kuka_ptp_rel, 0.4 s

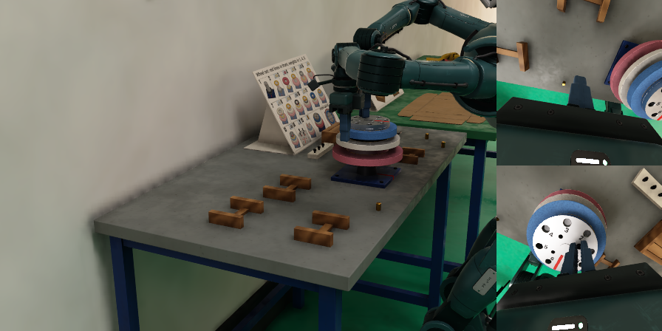R joints 112 11 -107 96 -69 76 36, 413 16 184, 1 0 -100, 69 -73 0, 8. L joints 105 58 -101 120 -82 88 60, 389 232 172, 0 1 -100, 0 -100 -1, 0. Torso joints 420. Base. Camera -166 1730 620, 47 -83 -31, -88 -48 -3

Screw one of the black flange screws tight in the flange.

R: PTP_REL {A1 4.41, A2 -1.69, A3 -5.19, A4 0.14, A5 4.64, A6 -4.69, A7 46.07}
R: GRIP(0.0)
L: PTP_REL {A1 -0.10, A2 0.07, A3 -0.07, A4 0.03, A5 -0.12, A6 -0.12, A7 -0.04}
L: GRIP(1.1)
SET_torso({t1 0.9})
